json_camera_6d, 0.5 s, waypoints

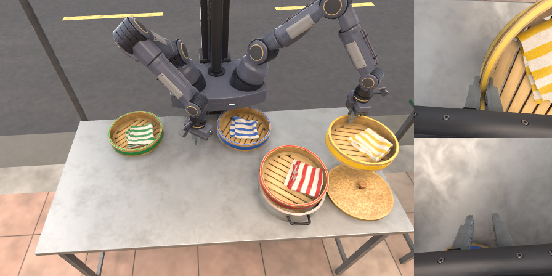R -34 23 1169, 2 65 76, -84 -40 36, 28. L 632 -83 1220, 3 65 76, 0 76 -65, 6. Base. Camera 1796, -2 -65 -76
{"right": {"position": [-0.034, 0.023, 1.169], "rotation": [-0.538, 0.643, -0.544, -0.842, -0.398, 0.363], "gripper": 0.028}, "left": {"position": [0.632, -0.083, 1.220], "rotation": [1.000, -0.016, -0.022, -0.003, 0.758, -0.653], "gripper": 0.006}, "base": [0.000, 0.000, 0.000]}

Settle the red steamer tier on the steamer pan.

{"right": {"position": [0.030, 0.019, 1.139], "rotation": [-0.582, 0.646, -0.494, -0.813, -0.442, 0.379], "gripper": 0.028}, "left": {"position": [0.631, -0.084, 1.219], "rotation": [1.000, -0.016, -0.022, -0.003, 0.751, -0.660], "gripper": 0.000}, "base": [0.000, 0.000, 0.000]}
